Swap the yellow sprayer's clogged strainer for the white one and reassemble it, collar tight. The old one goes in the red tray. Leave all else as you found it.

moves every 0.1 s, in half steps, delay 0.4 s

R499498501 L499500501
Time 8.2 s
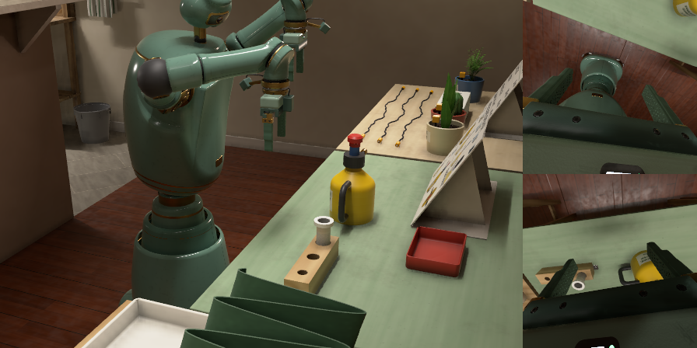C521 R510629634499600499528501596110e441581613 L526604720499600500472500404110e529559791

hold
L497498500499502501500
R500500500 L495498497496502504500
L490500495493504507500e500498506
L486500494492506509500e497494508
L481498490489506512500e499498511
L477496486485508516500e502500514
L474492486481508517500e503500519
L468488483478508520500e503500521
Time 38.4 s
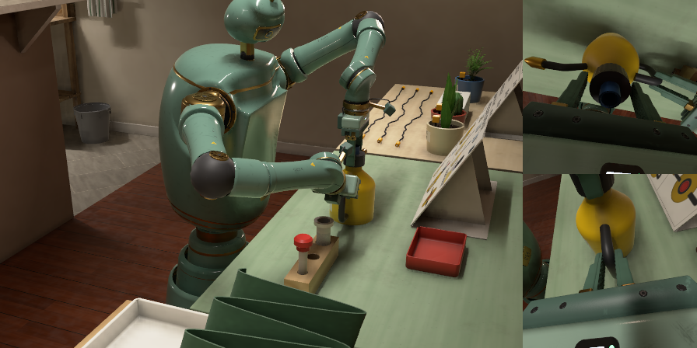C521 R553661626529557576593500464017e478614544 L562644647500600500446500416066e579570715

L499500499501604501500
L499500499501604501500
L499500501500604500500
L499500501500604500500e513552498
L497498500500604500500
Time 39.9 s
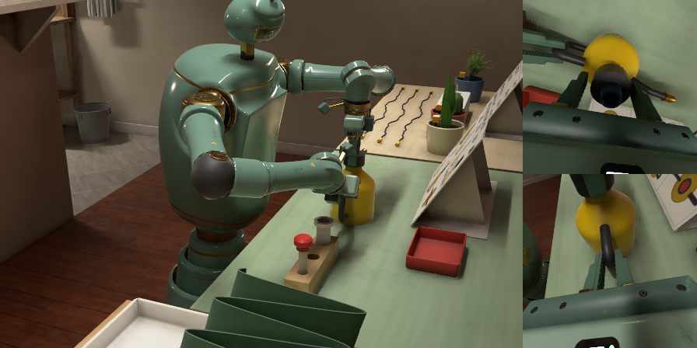C521 R553661626529557577593501464017e478614544 L563645647499600500553500585066e588608712

L499498501500604500500e500498503
L499500501500604500500e500500503
L499500501500604500500e500504500
L499498501500604500500e500508500
L500498500501606501500e500508497
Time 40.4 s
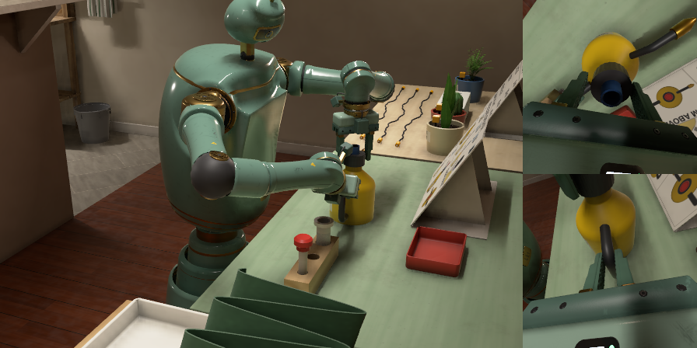C521 R553661626529558576593500464017e478614544 L562645647500600500599500511066e587610711

L500500500501598501500
L499500501500560500500
hold
L497498500500502500500
hold
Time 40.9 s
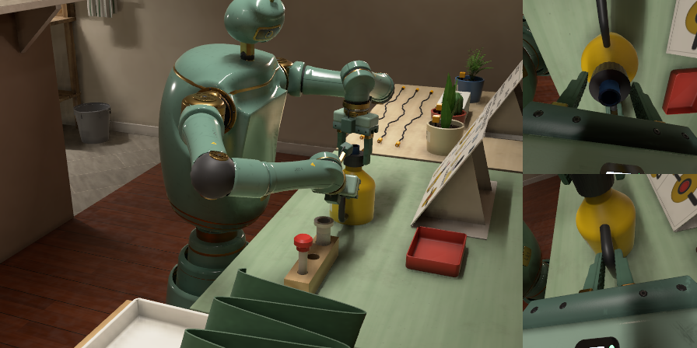C521 R553661626529557577593500464017e478614544 L563645647500600500564500423066e587613711

L500500500500500500477
hold
hold
hold
L499500501500492500500
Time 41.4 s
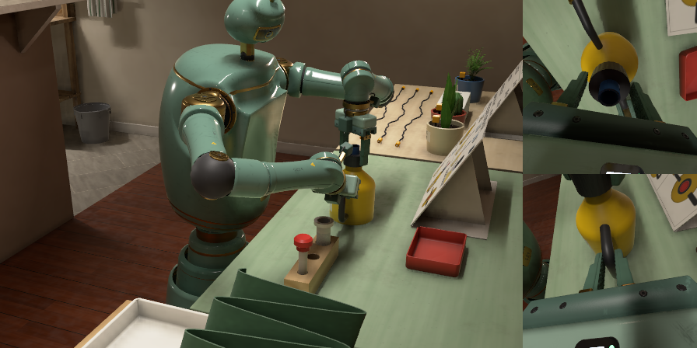C521 R553661626529557576593501464017e478614544 L562645647500600500556500417056e587614710

L499500501500454500500
L499500501500414500500
L499500501500398500500
L499500501500396500500
L499500501500396500500
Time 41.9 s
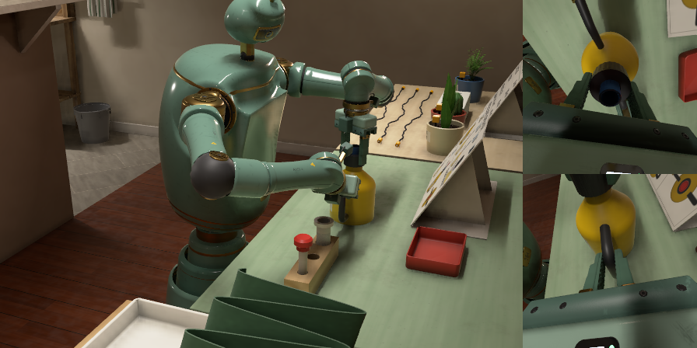C521 R553661626529558576593500464017e478614544 L562645647500600500568500427055e587612711

L499500501500394500500
L499500501500394500500
L497500503501396499500
L497500503501396499500e493456505
L499500501501396499500
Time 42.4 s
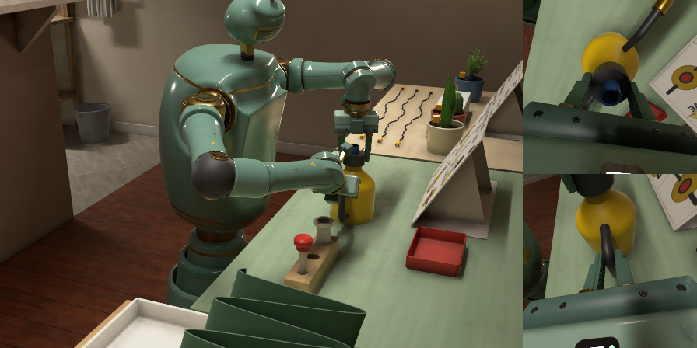C521 R553661626529558576593500464017e478614544 L563644647500600500598500518055e588599714

L499500501501396499500
L499500501500396497500
L497500500500396497500
L497500500501394499500
L497500500501394499500
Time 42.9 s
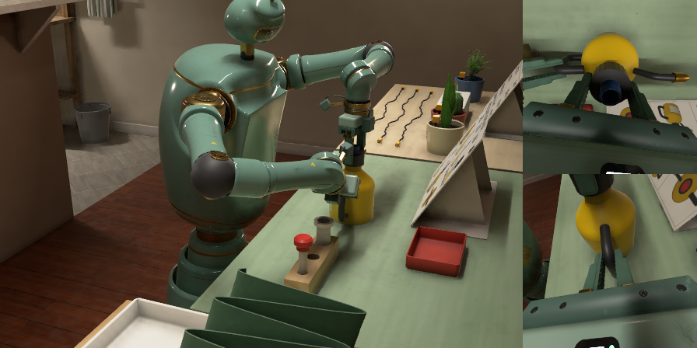C521 R553661626529558577594500465017e478614544 L563644647499600500538500593055e586587715

L499500501501396499500
L499500501500396500500
L497500500501396499500
L499500499501396499500
L499500499500396497500
